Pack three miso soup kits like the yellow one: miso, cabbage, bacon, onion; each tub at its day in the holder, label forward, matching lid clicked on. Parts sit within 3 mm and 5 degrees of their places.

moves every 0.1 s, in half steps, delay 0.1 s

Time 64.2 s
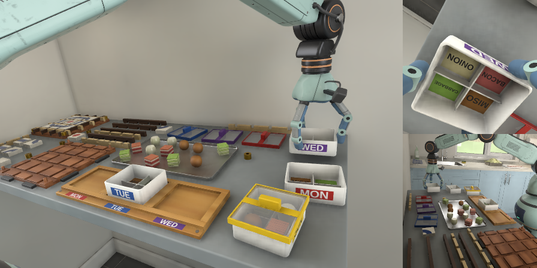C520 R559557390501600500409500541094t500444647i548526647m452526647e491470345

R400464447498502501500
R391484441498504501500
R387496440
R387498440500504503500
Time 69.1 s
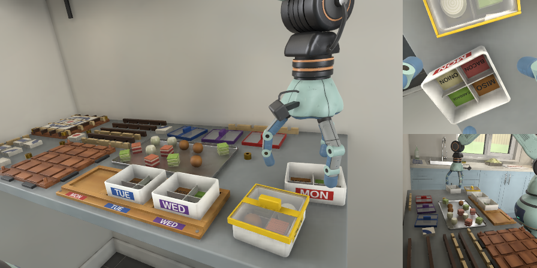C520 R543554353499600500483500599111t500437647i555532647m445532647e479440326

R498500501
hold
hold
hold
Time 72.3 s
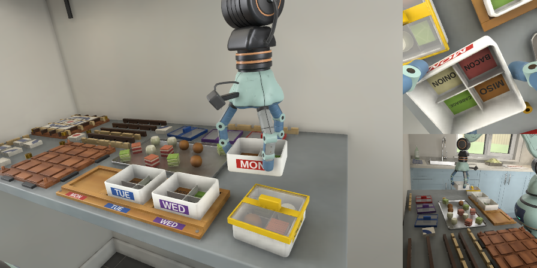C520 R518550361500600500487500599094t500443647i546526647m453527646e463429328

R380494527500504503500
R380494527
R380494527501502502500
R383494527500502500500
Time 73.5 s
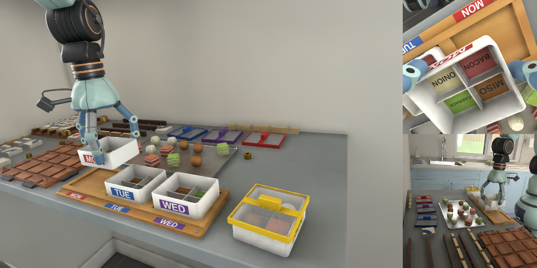C520 R441548378501600500494501600094t500442647i547526647m453526647e432418326

R472548507
R491532502
hold
hold
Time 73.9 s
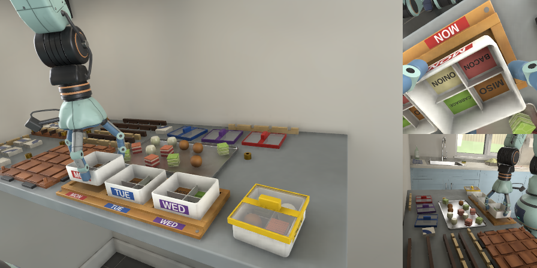C520 R433557380501600500494500600094t500442647i547525647m453526647e431421335

hold
R498510501
R497520503
R496522501
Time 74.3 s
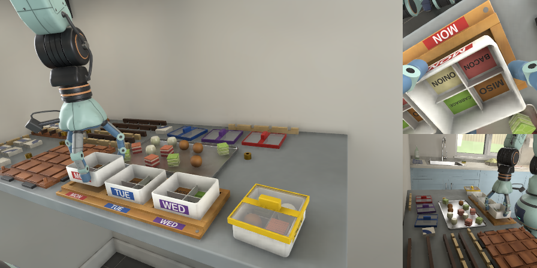C520 R433558380500600500494500600094t500442647i547525647m453526647e431421336

R497516503
R500510500
R500506500t500504500i498497500m503496500
Rt500501500i499499500m501499500
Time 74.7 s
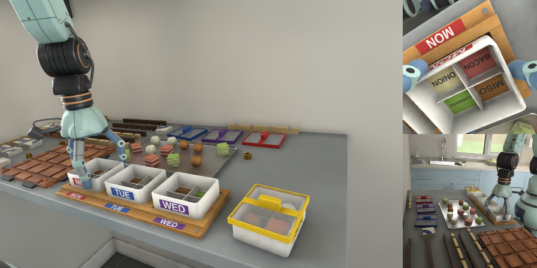C520 R432562380500600500494500600094t500442647i547525647m453526647e432423339

Rt500499500i501501500m499501500
R502502499t500497500i503502500m497502500
Rt500495500i505503500m496502500
Rt500495500i506504500m494503500
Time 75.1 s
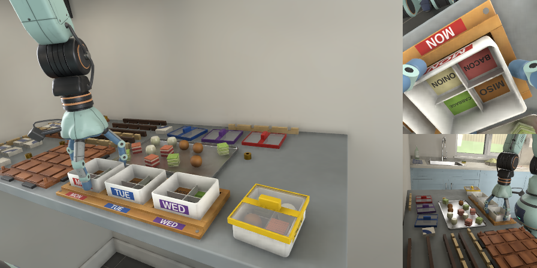C520 R432563380500600500494500600098t500440647i549526647m451528646e432423339

Rt500498500i504504500m496503500
Rt500501500
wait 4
R500500497
R502500496
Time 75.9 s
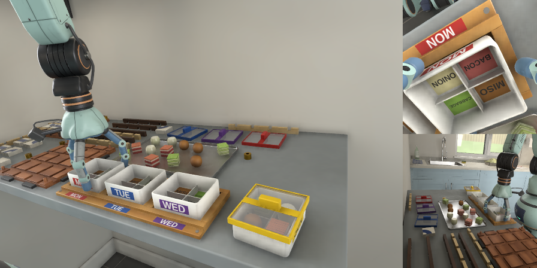C520 R432563380500600500494500600107t500438647i553531647m447531647e432423340

R502500496
R502500499500502500500
hold
hold
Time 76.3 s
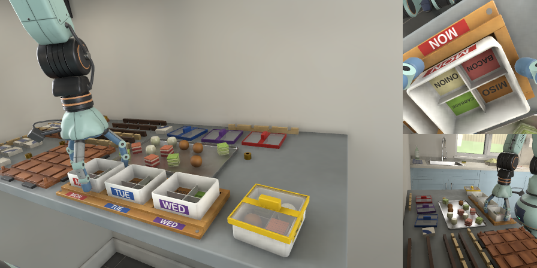C520 R433563380500600500495500600107t500438647i553531647m447531647e432423339

hold
R500490500
R500478500
R506466501500498500500
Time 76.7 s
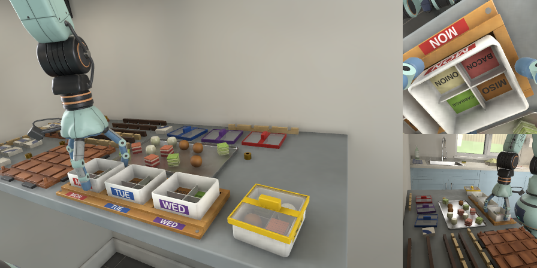C520 R433561380500600500495500600107t500438647i553531647m447531647e432423338

R511460501500496500500t500507500i495497500m505497500
R522462505500492500500t500513500i490494500m511494500
R535472508500490500500t500512500i490494500
R549488509498486501500i490494500m511494500
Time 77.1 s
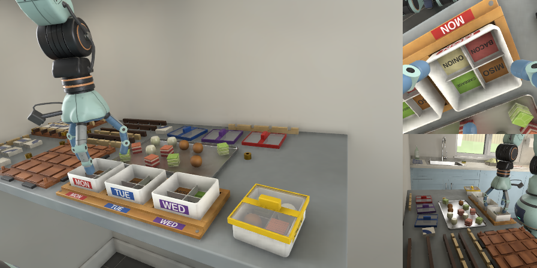C520 R436553380500600500491500600091t500447647i547527647m453527647e432420331

R561500512500484500500t500503500i490494500m510494500
R568506514500484500500t500503500i490494500m510494500
R568506514500482500500t500509500i489494500m510494500
R568506514500482500500t500512500i489494500m510494500
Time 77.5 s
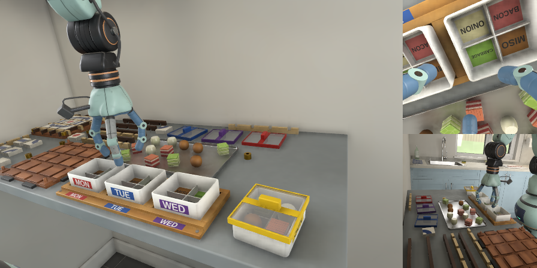C520 R450553383499600500479500598070t500453647i535520647m465520647e436421332

R568506514499484498500t500512500i491495500m509495500
R570506513500482497500t500512500i495497500m504497500
R570506513502482499500t500506500i497498500m503498500
R571506515500482500500t500505500m502499500
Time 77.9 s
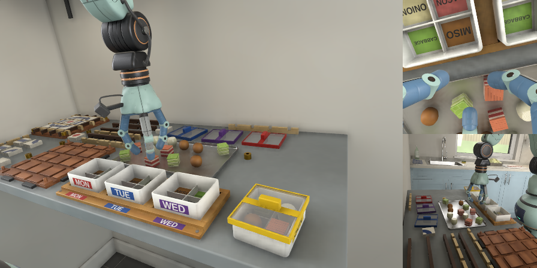C520 R465554386500600500466500594046t500468647i526515647m474515647e442424336

R571508515500482500500t500503499i495497499m506497499
R571508515502482499500t500501500i499500500m501500500
R567506513502484499500t500501500
R561506512499486498500i502501500
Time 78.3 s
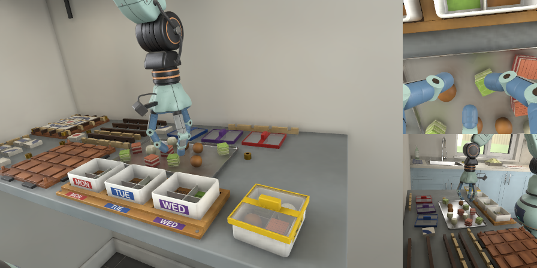C520 R481556389499600500453499588039t500471647i523513646m477513646e449428340

R553508511499488498500
R536510507502490499500
R521510504
R510506502
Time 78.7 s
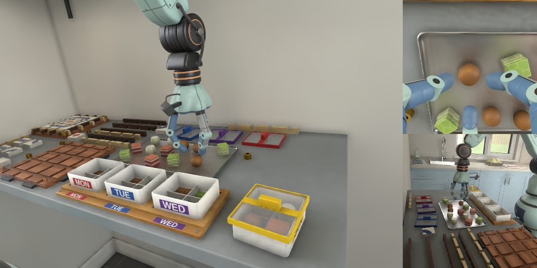C520 R491557391500600500446500584041t500472647i525514646m476514647e455432342

hold
hold
hold
R495510504500470500500
R492520506500442500500
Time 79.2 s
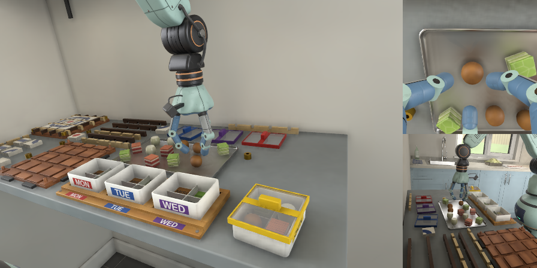C520 R492558392500600500446500584041t500472647i525514646m476514647e456433343

R492526506500450500500
R495524504500472500500t500506500i495497500m505497500
R498516501500486500500t500512500i490494500m510494500
Rt500512500i490494500m510494500
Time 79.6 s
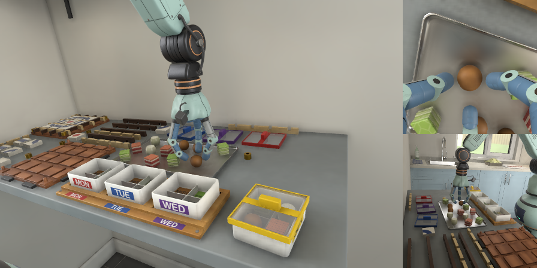C520 R490563393500600500421500562039t500473647i524514646m476514647e457436346

Rt500501499i497499499m502498499
Rt500502498i496497497m502499498
Rt500503497i496496496
Rt500506498i495495498m504498498
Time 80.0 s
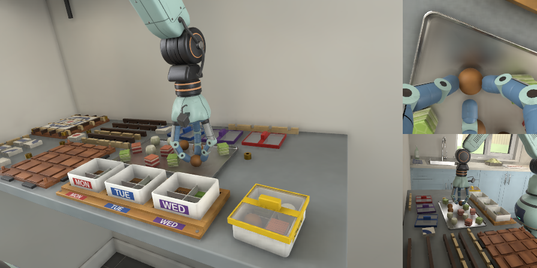C520 R490563393500600500420500560026t500479647i518512647m484509646e457436346

hold
Ri496495499
Ri496494498m501499500
hold
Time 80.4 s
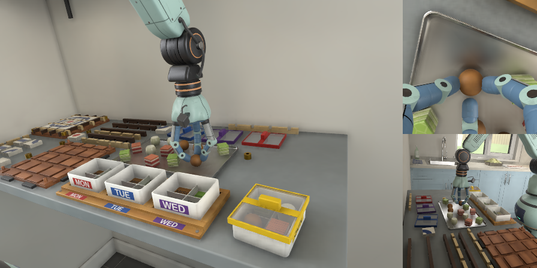C520 R490564393500600500420500560022t500480646i518512647m487508644e457436346

R500496500
R497478500
R492460499500504500500
R465460498500510500500
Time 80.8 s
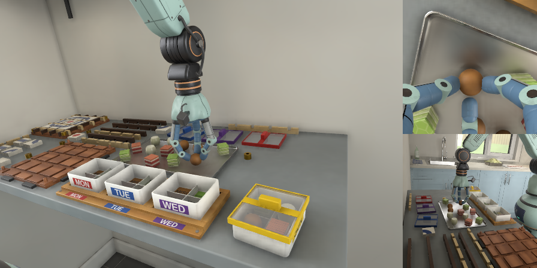C520 R490562393500600500420500560022t500480646i518512647m487507644e456435345

R435470496500516500500
R405480494498524501500
R390486494498528501500
R383486492500528500500
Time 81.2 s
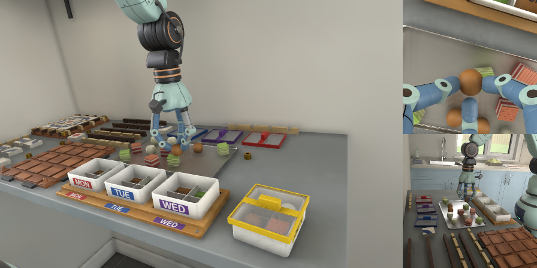C520 R477555392500600500428500570022t500480646i518512647m487507644e448428341

R380486491500528500500
R380488491498528501500i496493497
R383490492498528501500
R397494493498526501500
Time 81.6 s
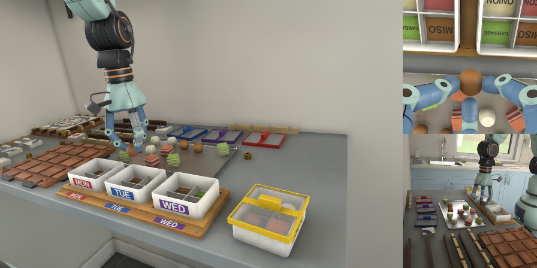C520 R451552390501600500445500583022t500480646i518512647m487507644e437423336

R418502494500520503500
R449520497501516502500
R479534499501510502500
R493524501
